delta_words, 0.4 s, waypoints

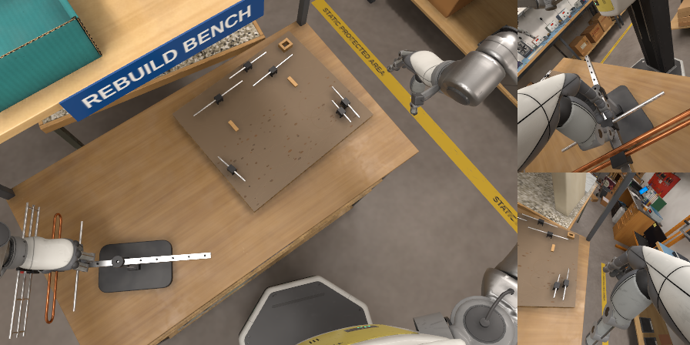R 351 822 473, 0 100 0, -23 0 97, 104, tips 9 -10 133, 25 112 135, 7 113 135, -11 113 131. L -428 938 67, 0 100 -2, -100 0 -10, 12, tips 16 -35 134, 27 -63 135, 7 -64 135, -11 -47 60. Base. Camera 1098, 0 95 30, 100 0 0

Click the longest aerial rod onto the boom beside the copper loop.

R right 0 tipaway 0 L down 12 away 1 tipaway 0 close 12t501477491i497512495m500510495r500501500 B500500500
